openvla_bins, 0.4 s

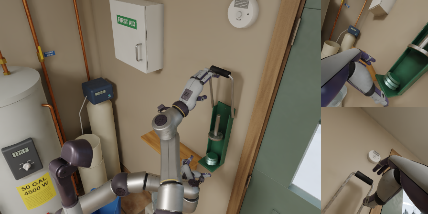R 182 -84 891, 74 -17 65, 15 -90 -42, 84, tips 17 1 137, 27 101 138, 5 102 138, -16 102 134. L 198 306 1164, 69 -5 72, 64 52 -57, 106, tips 17 12 136, 28 -115 137, 6 -116 138, -18 -115 134. Camera 1988, 0 -85 -53

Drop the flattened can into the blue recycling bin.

128 128 128 128 128 128 203 128 128 128 128 128 128 128 128 128 128 128 128 155 124 153 140 135 116 255 128 128 128 128 128 128 128 128 128 128 128 128
